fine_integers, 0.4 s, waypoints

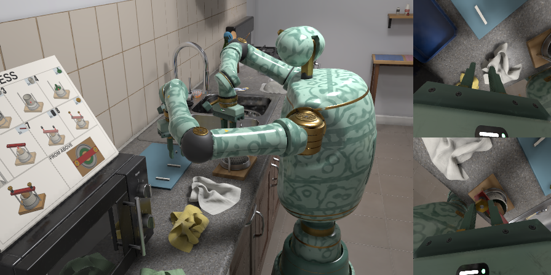R 332 19 166, -1 0 -100, 84 -54 -1, 27. L 476 176 160, 1 0 -100, -80 -60 -1, 30. Base. Camera 59 1314 726, 24 -89 -39, -97 -25 -4
33168,1882,16568,-27526,-15089,184,2746,47563,17600,15977,-28025,14051,-151,2985,0,0,0

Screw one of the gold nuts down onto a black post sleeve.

33210,1896,16621,-27519,-15142,157,4243,47593,17625,15954,-28027,14051,-151,2985,-17,-1,-1
